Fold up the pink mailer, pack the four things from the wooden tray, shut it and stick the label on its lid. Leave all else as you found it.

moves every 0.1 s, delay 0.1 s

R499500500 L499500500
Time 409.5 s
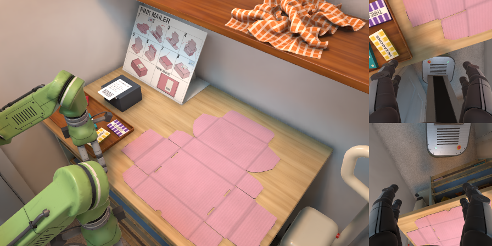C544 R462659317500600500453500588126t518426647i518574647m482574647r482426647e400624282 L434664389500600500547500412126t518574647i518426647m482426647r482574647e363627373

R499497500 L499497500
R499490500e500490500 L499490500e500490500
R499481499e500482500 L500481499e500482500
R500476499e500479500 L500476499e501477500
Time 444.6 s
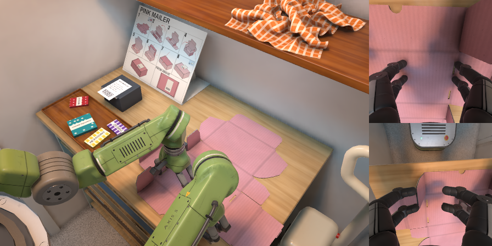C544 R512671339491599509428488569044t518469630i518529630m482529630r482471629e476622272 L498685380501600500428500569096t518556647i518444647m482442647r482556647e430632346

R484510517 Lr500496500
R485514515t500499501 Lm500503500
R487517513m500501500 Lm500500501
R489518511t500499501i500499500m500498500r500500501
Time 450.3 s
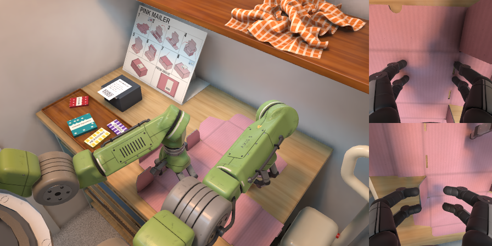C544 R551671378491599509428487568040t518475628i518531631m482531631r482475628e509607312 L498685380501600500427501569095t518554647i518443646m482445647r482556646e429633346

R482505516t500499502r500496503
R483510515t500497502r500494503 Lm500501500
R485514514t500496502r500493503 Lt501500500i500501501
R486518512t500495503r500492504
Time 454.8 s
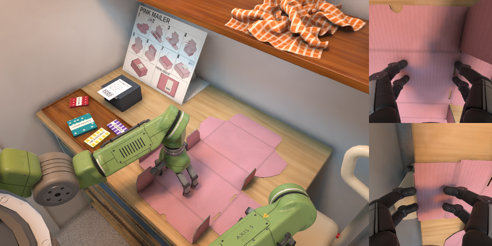C544 R558687334497599517429486570049t518466631i518531631m482531631r482469631e496625281 L498685380502600500427501569095t519556647i518445647m482445647r482558646e429633346

R497492507492507508500 Lt500499500i500500501
R493486506495497506500t500506498
R490481506499491502500t500507498 Li500499500m500497500r500497501
R487478509500493501500t500507498e496489502 Lr500497501e499503498
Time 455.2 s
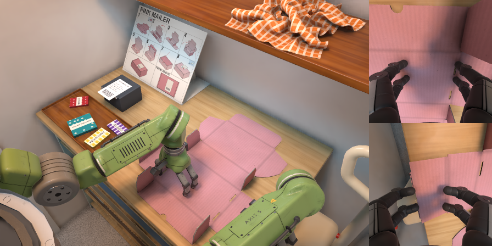C544 R557681335491599510430486570048t518466631i518531631m482531631r482469630e500621284 L498685380502600499427502569095t519557647i518445647m482446647r482558646e429633346

R485476512t500507497
R482475516 Lr500498501
R480474519r500503500
R476474523r500501501
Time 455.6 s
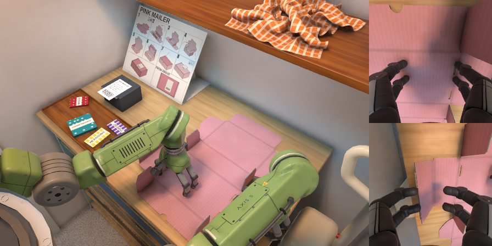C544 R550669341491599510429486569044t518471630i518531631m482531631r482474629e498616286 L498685380502600500427501569095t519556647i518445646m482445647r482557646e429633346

R473476526r500499501
R471483528r500498502
R471491529t501501500r500497502
R477502524r500496502
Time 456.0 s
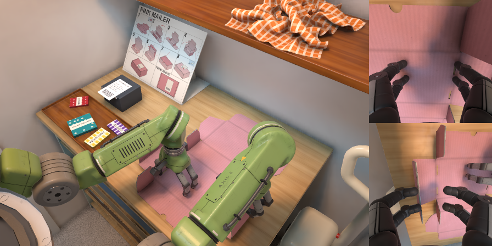C544 R538662353490599509429486569043t518471629i518531631m482531631r482473630e494614290 L498685380502600500427501569095t519556647i518445646m482445647r482557646e429633346

R484512516r500496501
R492519508t500498501r500497500
R497522503t499497501
R499524501
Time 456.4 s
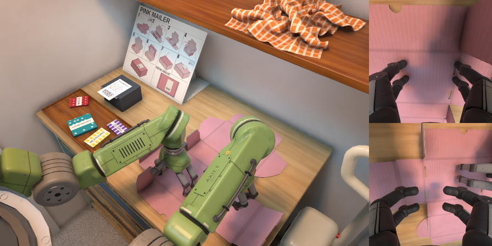C544 R534669357490599509429486569044t519470630i518531631m482531631r482469631e493618292 L498685380502600500427501569095t519556647i518444646m482445647r482557646e429633346

R499525501
R498525502
R497525503
R497526503
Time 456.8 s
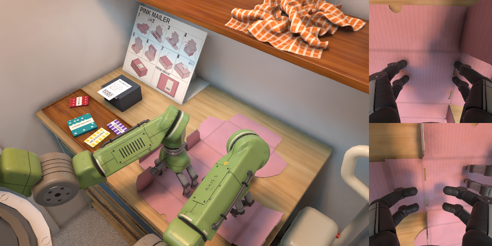C544 R533680358489599509429486569045t518469630i518531631m482531631r482469631e492622291 L498685380502600500427501569095t519556647i518444646m482445647r482557646e429633346

R499521502
R504496497
R509469492
R510457490e503482497 Le499503499
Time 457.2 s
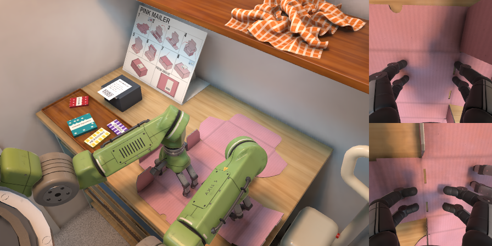C544 R534678357490599510429486569045t518469630i518531631m482531631r482469631e493622291 L498685380502600500427501569095t519556647i518444646m482445647r482557646e429633346

R508456491
R507457493
R506462495
R503478497499500500500
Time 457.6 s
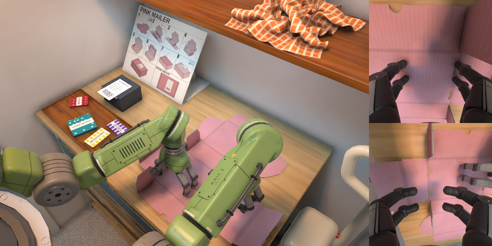C544 R537661353490599510429486569045t518469630i518531631m482531631r482469631e494614290 L498685380502600500427501569095t519556647i518444646m482445647r482557646e429634346

R501492499
hold
hold
R516506485
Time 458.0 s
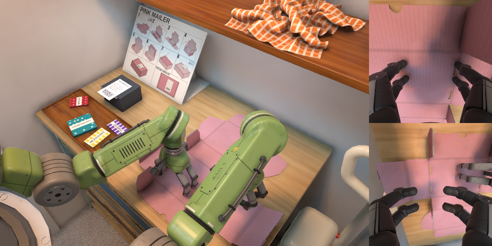C544 R538659353490599510429486569045t518469630i518531631m482531631r482469631e494613290 L498685380502600500427501569095t519556647i518444646m482445647r482557646e429634346

R533512469
R539516462
R538517463
R529526472
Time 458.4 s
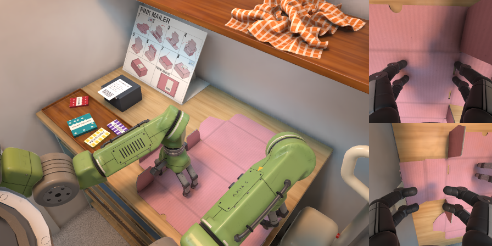C544 R553665339490599510429485569046t518469630i518531631m482531631r482469631e499614286 L498685380502600500427501569095t519556647i518444646m482445647r482557646e429634346

R519535481
R509535491
R502529499
R496518505
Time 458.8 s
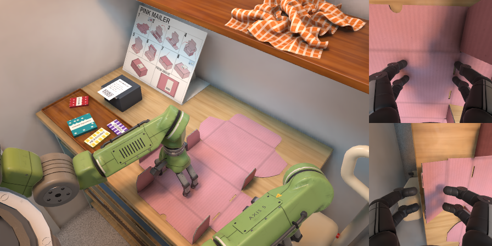C544 R558679334489599510429486569046t518469630i518531631m482531631r482469631e501619284 L498685380502600500427501569095t519556647i518445646m482445647r482557646e429634346

R493508507
R493500507
R493497506
R495494505
